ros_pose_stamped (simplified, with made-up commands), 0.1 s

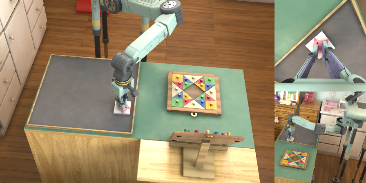R 758 87 778, 0 0 -100, 77 -64 0, 10. Base. Camera 1782 208 2022, -66 -4 -75, -9 100 3
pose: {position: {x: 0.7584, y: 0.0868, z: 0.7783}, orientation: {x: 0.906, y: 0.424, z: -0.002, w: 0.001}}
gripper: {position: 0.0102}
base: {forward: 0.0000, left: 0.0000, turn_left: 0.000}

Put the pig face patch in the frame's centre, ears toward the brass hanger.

pose: {position: {x: 0.7589, y: 0.0877, z: 0.7903}, orientation: {x: 0.906, y: 0.424, z: -0.002, w: 0.001}}
gripper: {position: 0.0000}
base: {forward: -0.0001, left: 0.0002, turn_left: 0.000}
